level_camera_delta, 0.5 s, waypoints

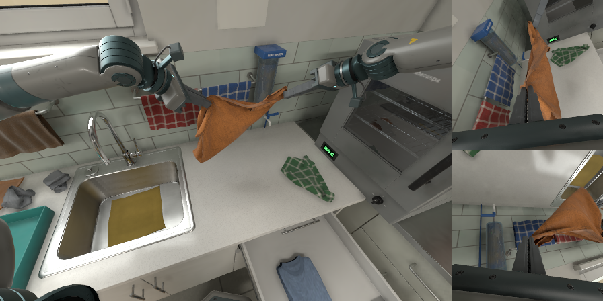R 221 301 581, -57 62 54, -82 -34 -47, 2. L -65 287 501, 52 65 56, 43 36 -83, 3. Base. Head 8 45. Camera 1628, 0 71 71, 100 0 0

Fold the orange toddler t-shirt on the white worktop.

R499497494501500500503 L502497495501500500501 B500500500
